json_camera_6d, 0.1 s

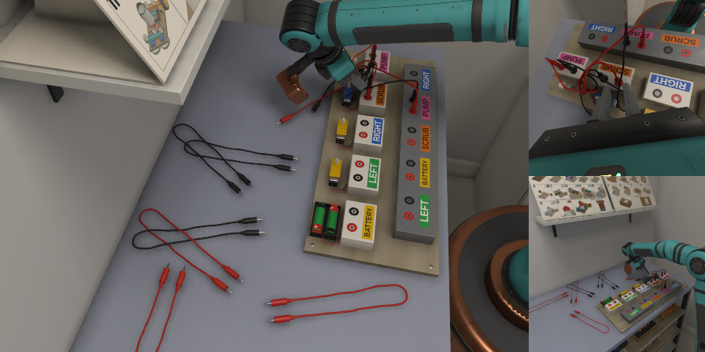R 214 -218 1139, 62 34 71, 28 75 -60, 22. Camera 852, 0 -63 -78
{"arm": {"position": [0.214, -0.218, 1.139], "rotation": [0.738, -0.564, -0.369, 0.275, 0.752, -0.599], "gripper": 0.022}}

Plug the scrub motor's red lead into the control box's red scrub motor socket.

{"arm": {"position": [0.190, -0.253, 1.092], "rotation": [0.839, -0.521, -0.157, 0.342, 0.730, -0.592], "gripper": 0.022}}
